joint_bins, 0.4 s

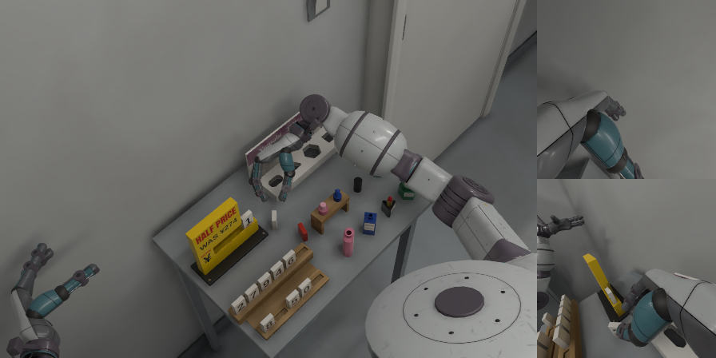R joints 76 32 -37 72 105 -85 -9, 762 -125 83, -59 49 -65, 64 76 -1, 27, tips 22 34 153, 30 81 155, 6 81 154. L joints 54 23 29 115 66 -80 75, 721 392 373, 44 -90 0, -88 -43 22, 119, tips 21 13 152, 30 -130 154, 6 -130 154. Torso joints 445. Camera 3 323 1346, 51 -30 -80, -59 -80 -8

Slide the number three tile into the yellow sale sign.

132 123 127 118 132 119 119 56 128 128 128 128 128 128 128 128 128 128 128 128 128 128 128 128 255 128 128 128 128 128 128 128 128 128 128
